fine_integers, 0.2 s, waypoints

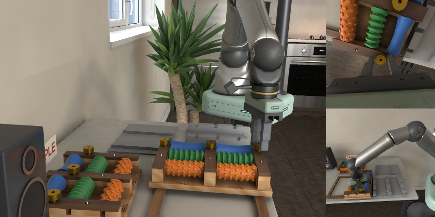R 569 347 93, 0 0 -100, -63 -78 0, 35. Base. Camera 1411 676 409, -77 -58 -26, -61 80 2
56919,34719,9278,29609,-10470,-24,3479,0,0,0

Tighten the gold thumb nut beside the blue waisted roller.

56955,34676,9331,31269,-3424,-7,3479,0,7,3
